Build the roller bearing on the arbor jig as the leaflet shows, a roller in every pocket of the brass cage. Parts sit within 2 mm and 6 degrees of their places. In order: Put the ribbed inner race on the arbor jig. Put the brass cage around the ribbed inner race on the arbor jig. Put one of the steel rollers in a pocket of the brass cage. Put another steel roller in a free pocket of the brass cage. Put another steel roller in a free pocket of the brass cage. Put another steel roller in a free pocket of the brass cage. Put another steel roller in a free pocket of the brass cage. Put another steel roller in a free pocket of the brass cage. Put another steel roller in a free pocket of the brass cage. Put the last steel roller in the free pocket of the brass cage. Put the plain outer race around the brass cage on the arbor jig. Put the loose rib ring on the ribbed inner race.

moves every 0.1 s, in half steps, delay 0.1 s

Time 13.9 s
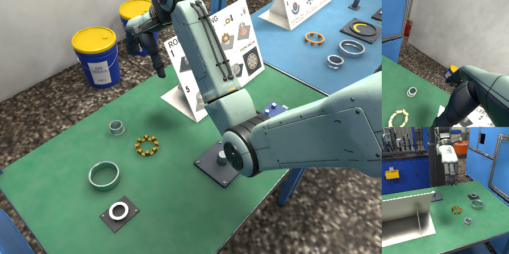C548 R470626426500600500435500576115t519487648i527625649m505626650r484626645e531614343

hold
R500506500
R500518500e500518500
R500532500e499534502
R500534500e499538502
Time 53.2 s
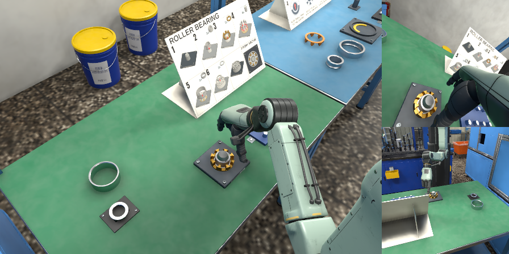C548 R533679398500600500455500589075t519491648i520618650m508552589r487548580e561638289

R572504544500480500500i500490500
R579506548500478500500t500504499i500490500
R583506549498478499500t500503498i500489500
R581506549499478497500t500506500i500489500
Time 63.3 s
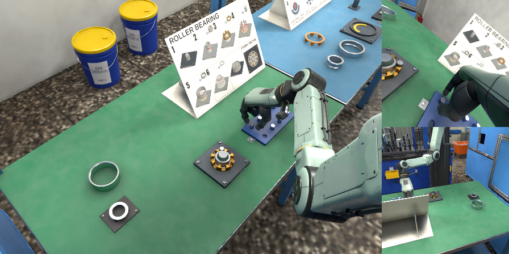C548 R554693428500600499425500566012t519534648i520579650m508552590r487548579e566632328

hold
Rt500501500i500499500
Rt500504500i500496500
hold
Ri500495500
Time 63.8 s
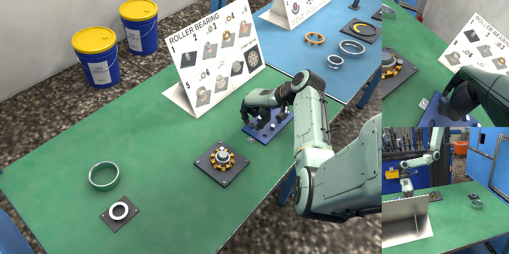C548 R554693428500600500425500566009t519536648i521577650m508552590r487548579e566632328

Rt500503500i500495500
Ri500495500
Rt500503500i500495500
Rt500503500i501495500
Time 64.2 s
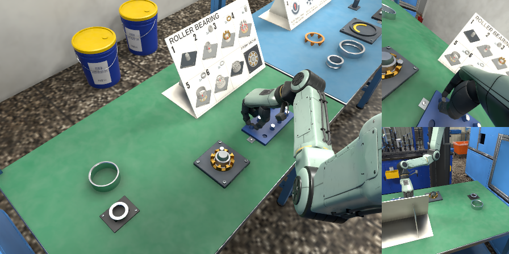C548 R554693428500600500425500566003t519539648i521571650m508552590r487548579e566632328

Rt500501500i500497499
Rt501505499i501494498m500500498r500500498
Rt501509497i501491496m500499496r500500496
hold
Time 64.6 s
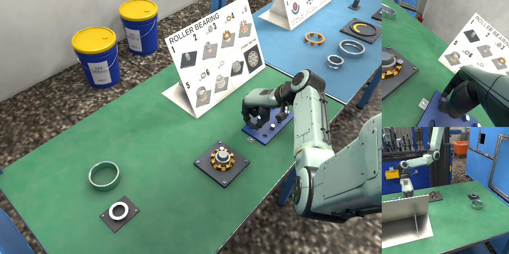C548 R554693428500600500425500566002t519540649i521569650m508552588r487548578e566632328

R500496500t501511497i502490497m500500496r500500496
R498480499m500500496r500500497
R497462496500502500500m500500496r500500497
R492446489500510500500t501509498m500500496r500501497
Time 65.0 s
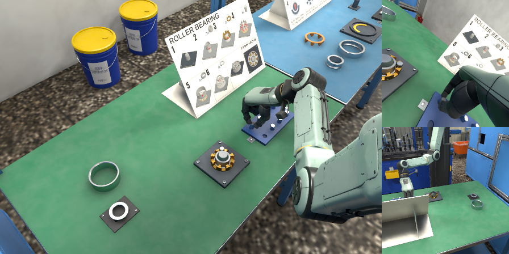C548 R554690428500600500425500566001t519541648i522569650m508552583r487548574e566633327

R482440475500516500500
R461458448500520500500m500500496r500501497
R447480428500524500500
R441494418500526500500t501510497m500501497r500501497
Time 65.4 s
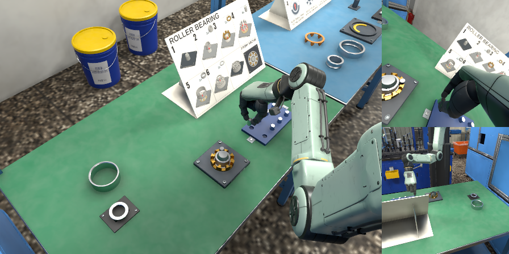C548 R546680418500600500437500577001t519540649i522569650m508552578r487549570e562636313

R440500420500524500500
R447504428500520500500
R455506439499516502500m500501499r499502499
R467512456499510502500
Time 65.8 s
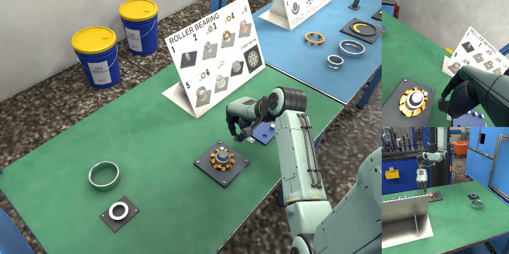C548 R535680402500600501450500587001t519541648i522569650m508553577r487551568e561638293

R479514471497506501500
R489508486
hold
hold
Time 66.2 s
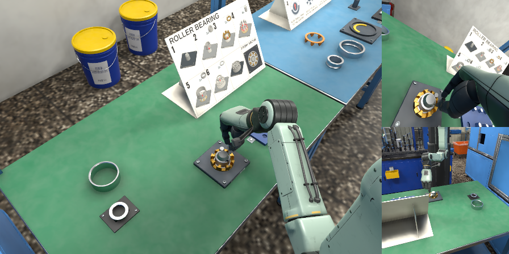C548 R532682398500600500453500588002t519541648i522569650m508554576r486552567e561638289

hold
hold
hold
R503508506495500506500
R506514510490500511500
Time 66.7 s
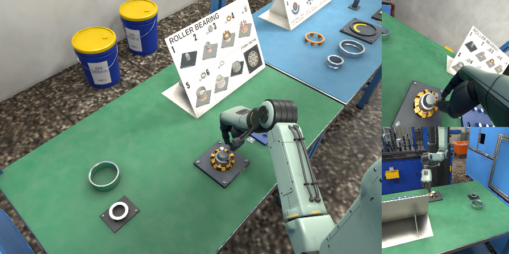C548 R532682398500600499453500588002t519541648i522569650m508554576r486552567e561638289

R505514507492500507500t502510497i501490497
R502514501496500503500
R497512496
R494508495
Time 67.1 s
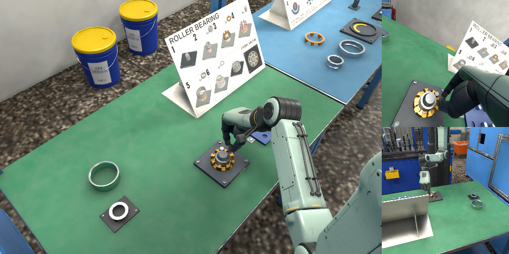C548 R532685399495600494453503588002t520541648i522570650m508554576r486552567e561638293

R496508495
R499510497
R500512500
R500512500
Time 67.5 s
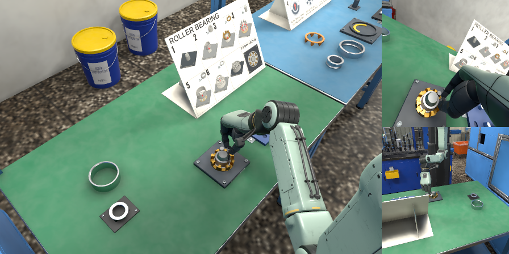C548 R532687398495600494453503588002t520541648i522570650m508554576r486552567e561638292

hold
hold
R500500500
hold
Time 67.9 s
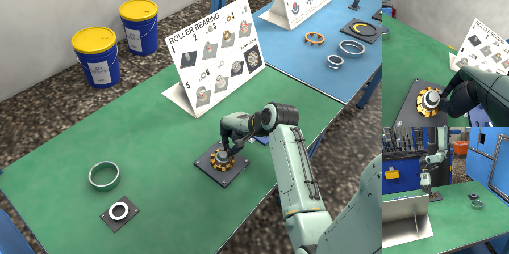C548 R532689398495600494453503588001t520541648i522570650m508554576r486552567e561638292

Rt501507498i501492497
R500500500t500502499i500497499
R500502500t500499500i500501500
hold
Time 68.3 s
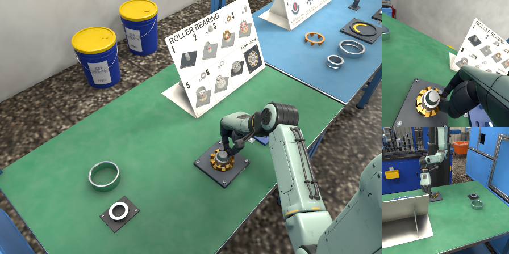C548 R532689398495600494453503588003t519540648i521570650m508554576r486552567e561638292

R500502500i500501500
Rt500499500i500501500
R500496500t500497500i499503500
R500478500t500493500i499509500m500500502r500498503
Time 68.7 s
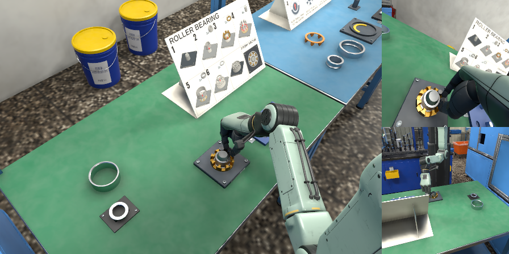C548 R532689398495600494453503588004t519539648i521571650m508554576r486552567e561638292

R505462503500502500500m500497505r501497507
R527462518501510498500t500497500i499505500m500499508r501497508
R550470537502522496500m500500505r501498508
R570482552502528496500t500501500m500500503r500499506
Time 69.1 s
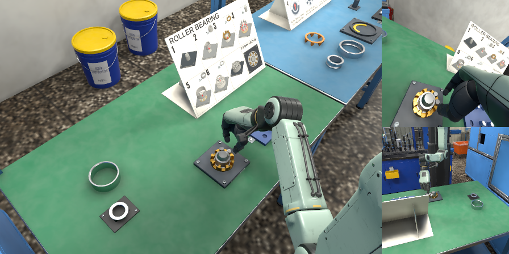C548 R534683400495600495456502590014t519533648i520580650m509551581r487549573e561638293

R581494560502532496500m499500503
R585502562503532495500
R585504562503532495500m500500503
R581502560503532495500m500500503
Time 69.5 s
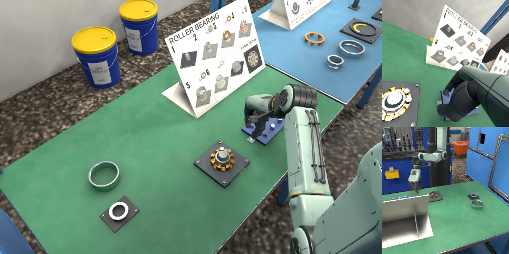C548 R552681412496600497478502597013t519533648i520580651m508552585r487548579e561638301

R577504556503530495500
R563518544503526495500m500501502
R546534533503522495500m500501502
R526542520503514495500
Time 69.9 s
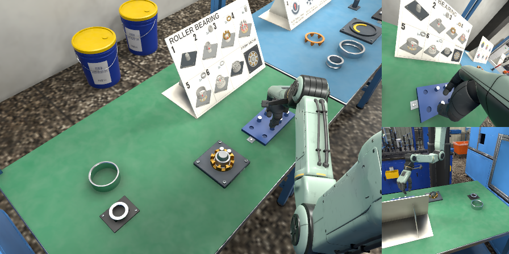C548 R568683424498600499500501600013t519534648i520580651m508552588r487548579e563637310

R510544507502506496500
R502536501
R500526500
R498514499
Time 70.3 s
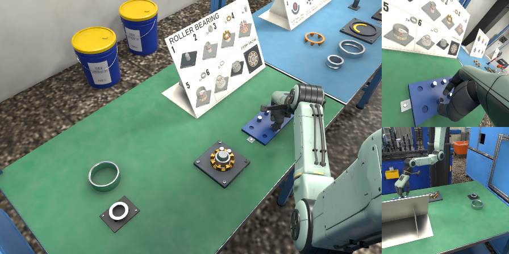C548 R572692427500600499507501600013t519534648i520580650m508552590r487548579e563637312

hold
hold
hold
Rt500503500i501495499
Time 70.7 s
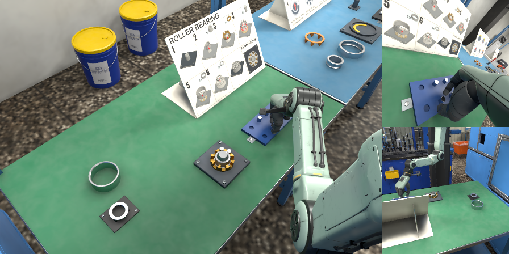C548 R572693427500600500507500600013t519534648i520580650m508552590r487548579e563637311

Rt500504500i501493499
Rt500504500i501494500
Rt500504500i500496500
Rt500503500i500496500
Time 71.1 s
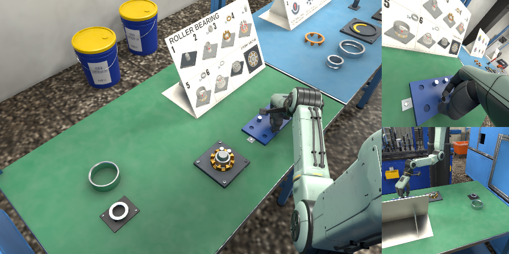C548 R572693427500600500507500600006t519537648i521573650m508553590r487548579e563637311

Rt500503500i500495500
Rt500504500
Rt500501499i500498499
Rt501505499i501495498m500500498r500501499
